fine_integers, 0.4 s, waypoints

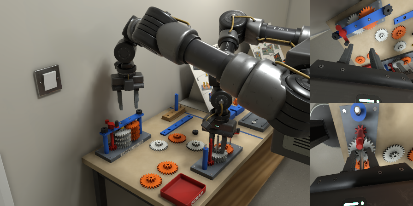R 366 4 858, 0 0 -100, 99 17 0, 30. L 660 154 1003, 0 0 -100, -61 -80 0, 45. Base. Camera -69 867 1487, 58 -69 -42, -77 -64 -2
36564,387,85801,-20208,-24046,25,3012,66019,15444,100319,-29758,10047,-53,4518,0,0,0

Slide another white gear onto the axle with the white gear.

36583,394,85786,-20206,-24044,39,4412,66006,15438,100331,-29757,10048,-50,4518,2,0,0
